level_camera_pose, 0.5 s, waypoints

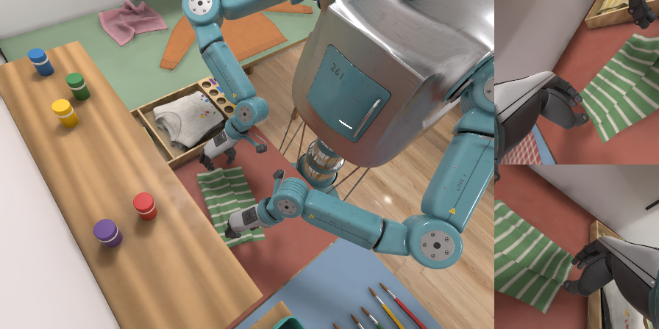R 8 792 476, 12 99 4, -95 13 -28, 38, tips 15 20 124, 21 73 125, 4 73 125. L 84 792 274, 13 99 3, 96 -13 23, 26, tips 15 -26 124, 21 -68 125, 4 -67 125. Base. Camera 866, 10 85 52, 99 -11 0
R502698369512599504405513472038t500500500i500500500m500500500 L521698318513599503596487523026t500500500i500500500m500500500 B500500500

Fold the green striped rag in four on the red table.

R514703374500600500402500478039i500500499m500501501 L531703323501600500599499513026i500499499
